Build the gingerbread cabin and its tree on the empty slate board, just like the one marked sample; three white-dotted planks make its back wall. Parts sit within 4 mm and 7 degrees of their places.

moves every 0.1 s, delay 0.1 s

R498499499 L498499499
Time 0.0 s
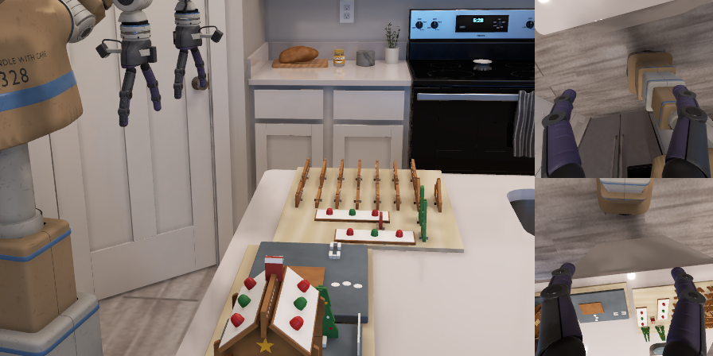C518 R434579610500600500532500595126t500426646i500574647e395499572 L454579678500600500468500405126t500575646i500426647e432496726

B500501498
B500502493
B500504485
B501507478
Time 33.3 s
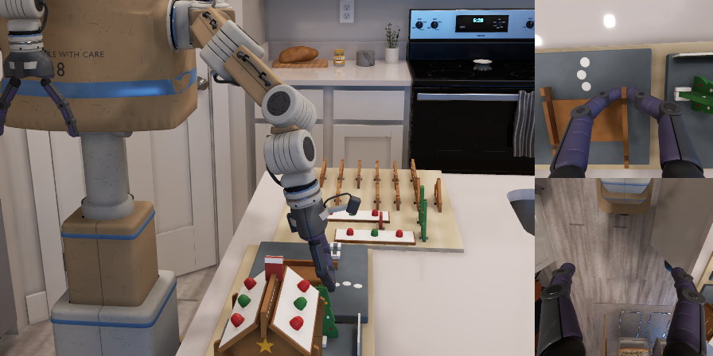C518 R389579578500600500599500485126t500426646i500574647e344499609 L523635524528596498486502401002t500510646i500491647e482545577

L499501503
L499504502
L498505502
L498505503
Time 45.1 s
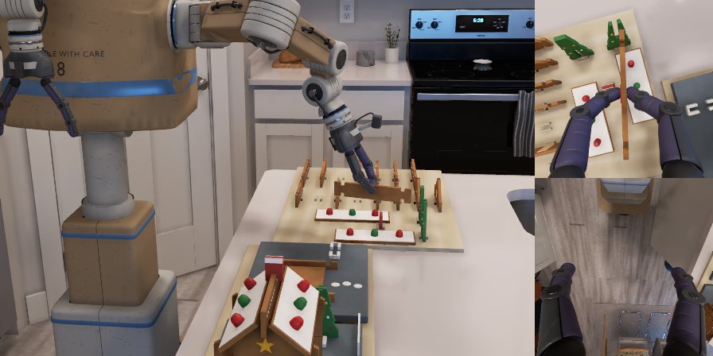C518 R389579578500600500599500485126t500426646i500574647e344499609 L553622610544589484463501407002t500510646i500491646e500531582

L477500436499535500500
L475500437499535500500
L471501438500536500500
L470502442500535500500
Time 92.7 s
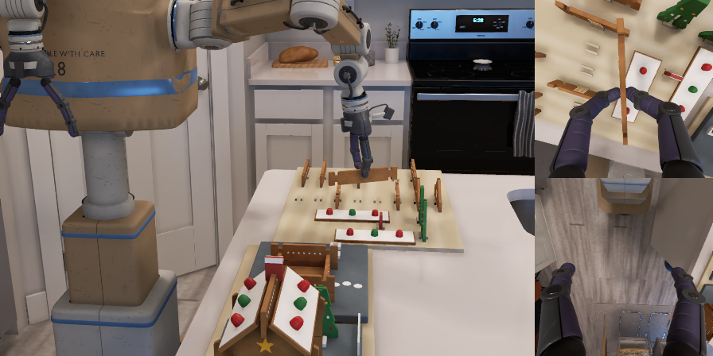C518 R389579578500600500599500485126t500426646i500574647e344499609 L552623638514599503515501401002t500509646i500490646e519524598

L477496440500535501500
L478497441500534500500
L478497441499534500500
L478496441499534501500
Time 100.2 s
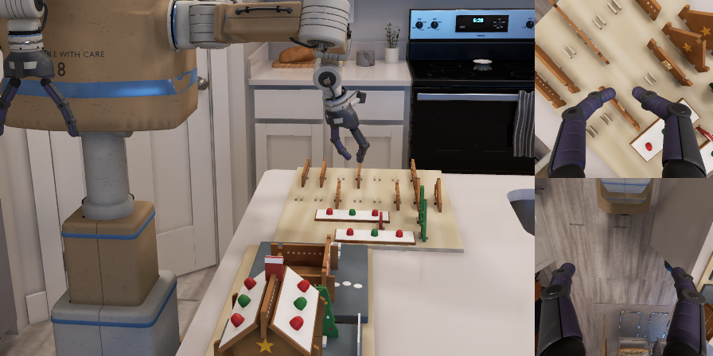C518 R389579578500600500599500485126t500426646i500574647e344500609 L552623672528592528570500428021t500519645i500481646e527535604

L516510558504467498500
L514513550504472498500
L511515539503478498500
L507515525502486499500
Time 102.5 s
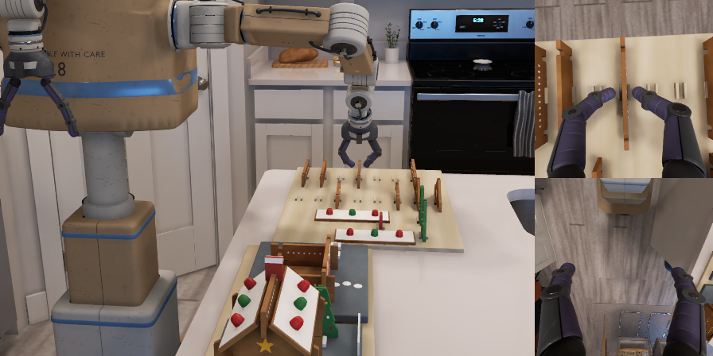C518 R389579578500600500599500485126t500426646i500574647e344500609 L560638705507588546599500484021t500519645i500481646e540542632

L499506500
hold
hold
L499499502
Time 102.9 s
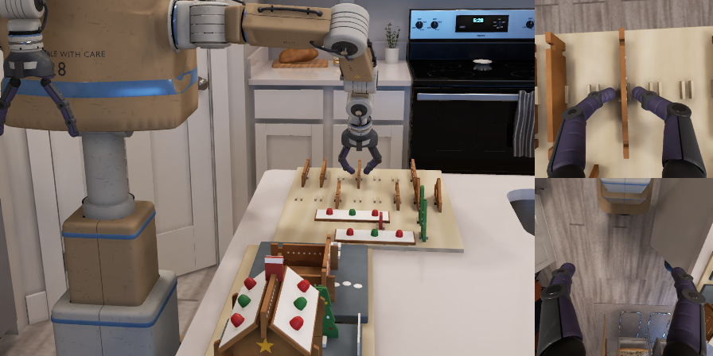C518 R389579578500600500599500485126t500426646i500574647e344500609 L560642705507588546599500484021t500519645i500481646e540542634

hold
hold
Lt500496500i500504500
hold
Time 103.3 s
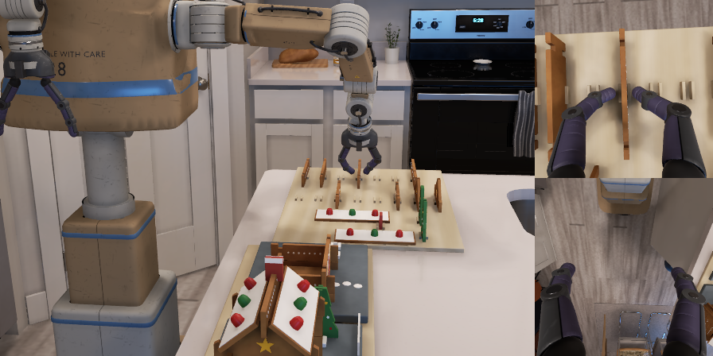C518 R389579578500600500599500485126t500426646i500574647e344500609 L560642705507588547599500484021t500519645i500481646e541542634

Li500504500
Lt500496500i500505500
hold
Lt500496500i500505500
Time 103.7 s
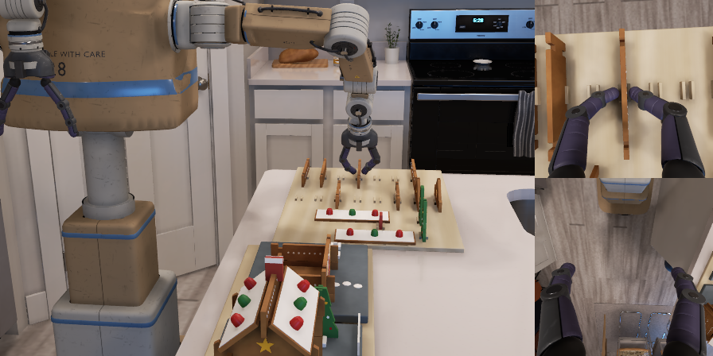C518 R389579578500600500599500485126t500426646i500574647e344500609 L560642705507588547599500484011t500514645i500487646e541542634

Lt500496500i500505500
Li500505500
Lt500501500i500501499
Lt500497498i500506497
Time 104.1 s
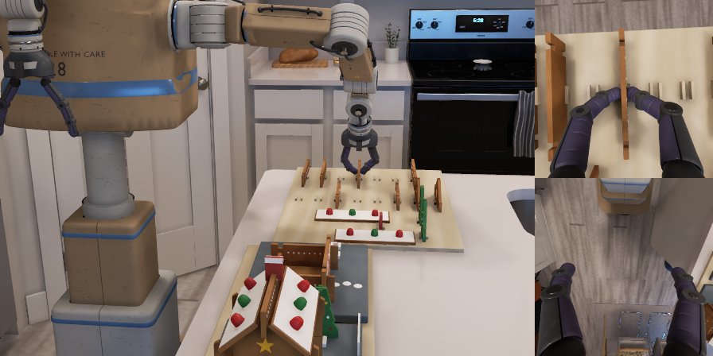C518 R389579578500600500599500485126t500426646i500574647e344500609 L560642705507588547599500484004t500511646i500490647e541542634

Lt500493497i500510495
Lt500491497i500512495
L499496501t500492497
L499491501
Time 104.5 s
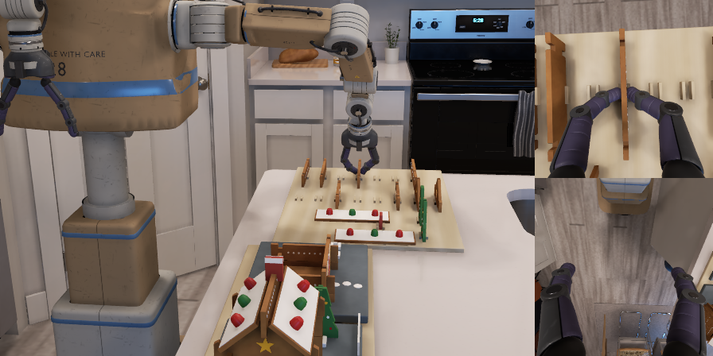C518 R389579578500600500599500485126t500426646i500574647e344500609 L560642705507588547599500484002t500510645i500491646e541542634

L499487501
L499486501499500500500
L499485501
L499486502
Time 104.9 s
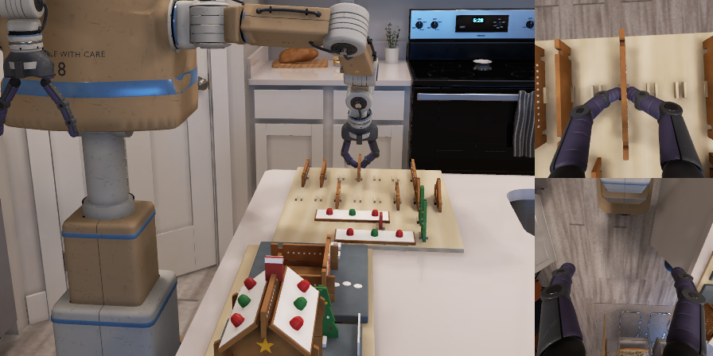C518 R389579578500600500599500485126t500426646i500574647e344500609 L560637705508588546599500484002t500510645i500491646e540542631

L499490502
hold
hold
L499499501
hold
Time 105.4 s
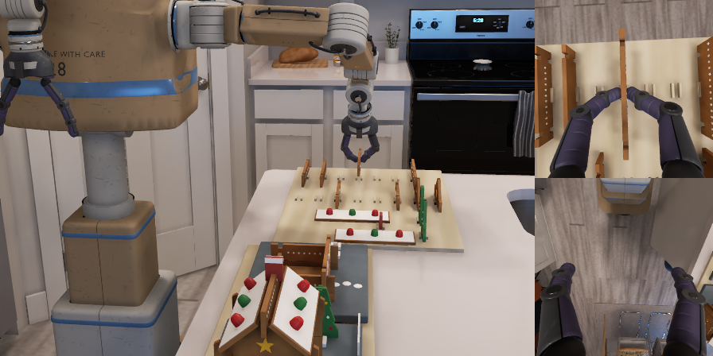C518 R389579578500600500599500485126t500426646i500574647e344500609 L560634705508588546599500484002t500510645i500491646e540541629

L499495499500501500500
L500487495500503500500
L500481485500509500500
L500478470500517500500
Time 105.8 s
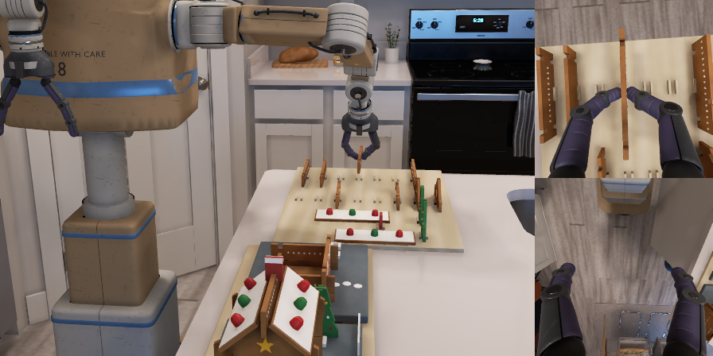C518 R389579578500600500599500485126t500426646i500574647e344500609 L561631703509588546598500480002t500510645i500491646e539541627

L499478456500524500500
L499480445500529500500
L497484438500533500500
L494487435500535500500
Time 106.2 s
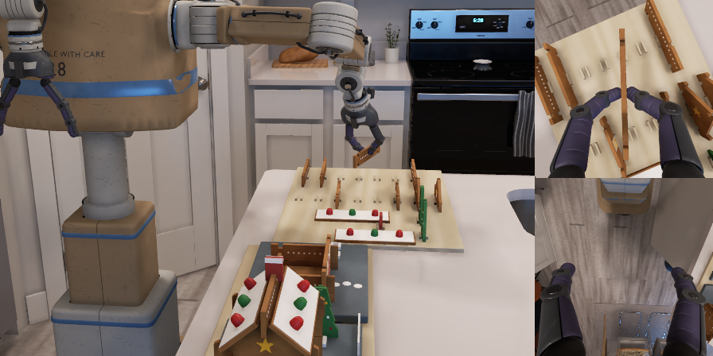C518 R389579577500600500599500485126t500426646i500574647e344500609 L562622681526588539583500444002t500510645i500491646e531538609

L491489435499535501500
L488492435499535501500
L485493433500536500500
L482493432500536500500
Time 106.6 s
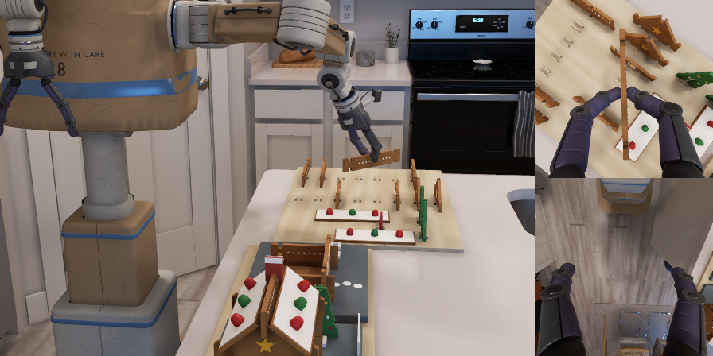C518 R389579578500600500599500485126t500426646i500574647e344500609 L559618651542588520542501409002t500510645i500491646e515533592

L479494435499535501500
L477496435499535501500
L475496437499535500500
L471496436499535500500
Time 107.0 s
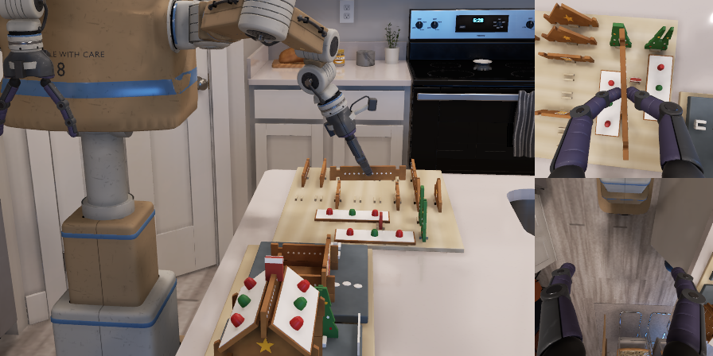C518 R389579578500600500599500485126t500426646i500574647e344500609 L551616620547588496490501401002t500510645i500491646e498527582

L468497438500535500500
L466498440500535500500
L464499441499535501500e473489498
L462500444499535501500e477490500
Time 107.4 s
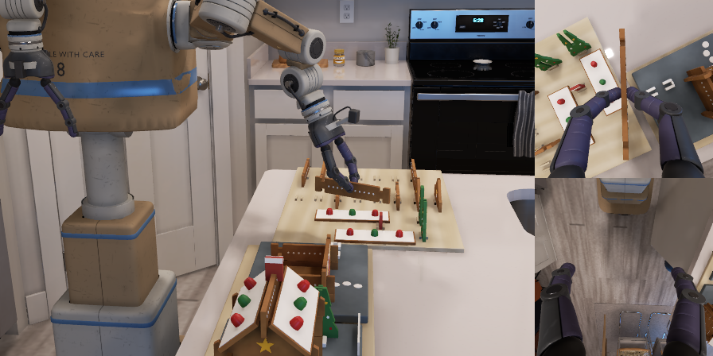C518 R389579578500600500599500485126t500426646i500574647e345499609 L538616591538588473440502420002t500510645i500491646e481522578

L461500446499535500500e477494500
L459500448499535500500
L456502449500535501500
L455503453500534500500
